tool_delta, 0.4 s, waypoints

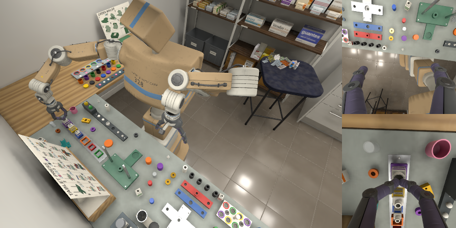R -708 994 694, 0 100 0, 64 0 77, 0, tips 0 -6 146, 0 7 147. L 27 686 402, 0 100 0, -87 0 48, 126, tips 0 75 146, 0 -74 147. Base. Camera 1081, 3 80 60, 100 -4 0

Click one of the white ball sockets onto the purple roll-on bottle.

R500500510500500500500t500503499i500495498 B500500500
